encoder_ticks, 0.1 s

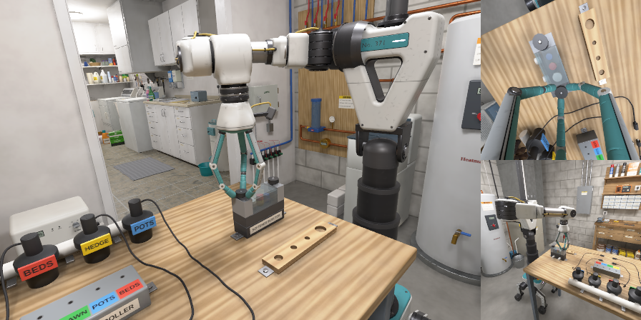R joints 96 46 -99 105 -88 84 -156, 475 -139 110, 0 0 -100, 82 57 0, 25, tips 0 -18 199, 17 9 199, -16 10 199. Torso joints 389. Base. Camera 858 274 365, -65 -70 -30, -71 70 -7
3141,2567,925,3240,1043,3005,272,25,0,-18,199,17,9,199,-16,10,199,389,0,0,2048

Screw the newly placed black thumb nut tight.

3137,2567,930,3239,1041,3008,659,6,0,-7,195,1,1,193,0,1,193,389,0,0,2048
